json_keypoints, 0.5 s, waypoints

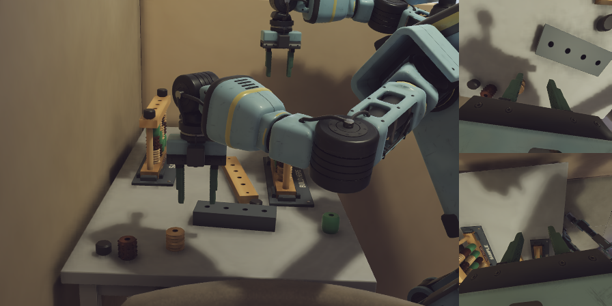R 605 -20 221, 0 1 -100, -65 -76 -1, 50. L 335 588 83, 0 -1 -100, -75 -66 1, 50. Base. Camera -374 1301 504, 63 -71 -31, -74 -67 3
{"right": {"points": [605.1, -21.1, 340.7, 628.2, 6.5, 221.0, 582.7, -47.2, 220.5]}, "left": {"points": [334.9, 589.3, 203.2, 308.3, 565.5, 83.4, 360.7, 611.3, 82.9]}, "base": [0.0, 0.0, 0.000]}

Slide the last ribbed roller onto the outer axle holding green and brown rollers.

{"right": {"points": [605.2, -21.0, 341.1, 628.3, 6.6, 221.4, 582.8, -47.1, 220.9]}, "left": {"points": [326.1, 653.4, 184.3, 299.2, 630.5, 64.5, 351.6, 676.3, 64.2]}, "base": [0.3, 0.8, -0.001]}
